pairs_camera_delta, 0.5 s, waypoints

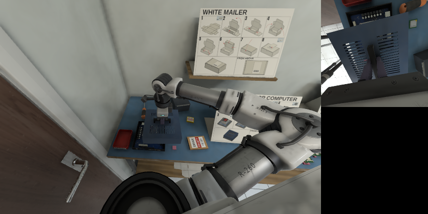R 9 71 564, 0 71 71, 1 -71 71, 14. Base. Head -16 45. Camera 622, 0 -71 -71

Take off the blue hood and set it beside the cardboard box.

position x=+173 y=+48 z=+29 rotation rx=+0.1 ry=-4.7 rz=-4.7 grip=-13 | base forward=+0 left=+0 turn_left=+0.0 | head pan=+0.1 tilt=+0.0
